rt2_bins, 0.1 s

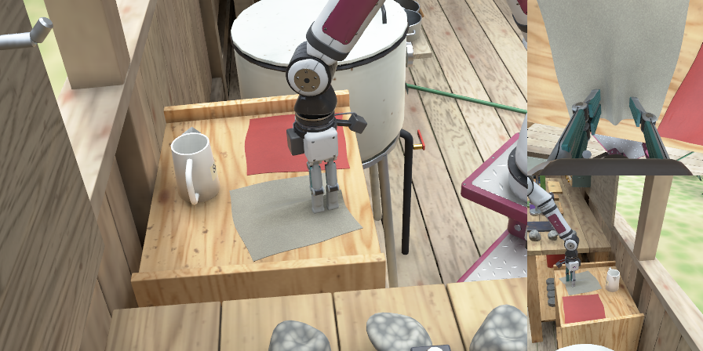R 604 -297 829, 0 0 -100, -54 -84 0, 47. Camera 1289 338 1590, -52 -60 -61, -69 71 -10

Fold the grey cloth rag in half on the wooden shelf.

0 136 123 127 128 128 128 155
